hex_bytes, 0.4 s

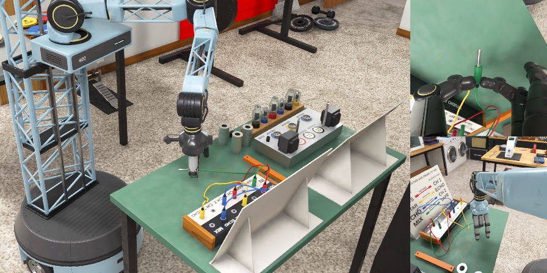R 24 1116 1454, 9 99 4, 8 -5 100, 5, tips 0 -17 156, 30 98 175, 0 12 159, -30 98 175. Base. Camera 1184, 3 55 83, 100 -5 0

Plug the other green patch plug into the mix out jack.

63C4F751E8394817F5FFF8008008008007EE8068008008008007F0807800800800
